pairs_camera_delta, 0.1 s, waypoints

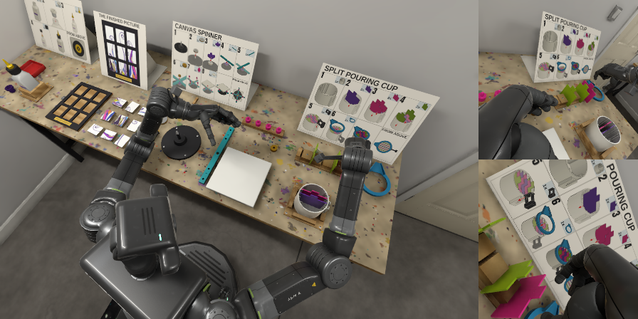R 407 -5 848, 39 45 80, 21 -89 39, 26, tips 15 19 124, 15 75 126, 6 44 74, -10 40 66, -22 39 60. L -45 -90 769, 63 77 10, -66 60 -45, 96, tips 15 12 123, 21 -106 124, 4 -106 125, -13 -107 122, -28 -104 102. Camera 899, -2 -47 -88

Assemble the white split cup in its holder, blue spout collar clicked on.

R: position x=+16 y=-10 z=+9 rotation rx=+0.3 ry=+3.3 rz=+5.0 grip=+1 thumb thumb_x=+0 thumb_y=+0 thumb_z=+0 index index_x=+0 index_y=+0 index_z=+0 middle middle_x=+0 middle_y=+0 middle_z=+0 ring ring_x=+0 ring_y=+1 ring_z=-1 little little_x=+0 little_y=+0 little_z=+0 | L: position x=-1 y=+0 z=+0
